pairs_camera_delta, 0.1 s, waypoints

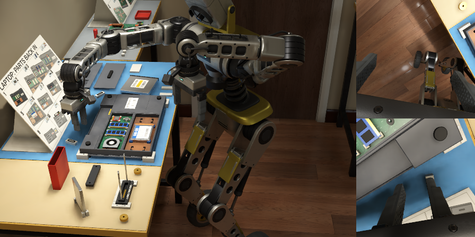R -347 21 1764, 4 83 55, -44 51 -74, 32. L 32 -30 1467, 3 83 55, -57 -43 70, 110. Base. Camera 1054, -3 -83 -55

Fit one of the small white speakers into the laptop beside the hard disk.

R: position x=-39 y=+4 z=+1 rotation rx=-0.2 ry=-0.5 rz=+0.3 | L: position x=+0 y=+0 z=+0 | base forward=+0 left=+0 turn_left=+0.0
